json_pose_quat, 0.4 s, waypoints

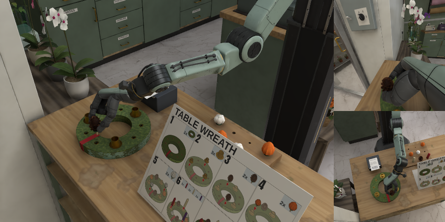R 832 -229 118, 64 -1 -77, -3 -100 0, 19, tips 20 30 149, 21 82 150, 8 54 76, -14 52 68. Camera 1199 553 810, -51 -60 -61, -75 66 -1
{"arm": {"position": [0.832, -0.229, 0.118], "rotation": [0.003, 0.940, -0.012, 0.340], "gripper": 0.019, "thumb": [0.020, 0.030, 0.149], "index": [0.021, 0.082, 0.150], "middle": [0.008, 0.054, 0.076], "ring": [-0.014, 0.052, 0.068]}}

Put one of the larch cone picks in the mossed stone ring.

{"arm": {"position": [0.838, -0.233, 0.089], "rotation": [0.005, 0.940, -0.015, 0.340], "gripper": 0.004, "thumb": [0.021, 0.041, 0.147], "index": [0.022, 0.071, 0.148], "middle": [0.009, 0.055, 0.076]}}
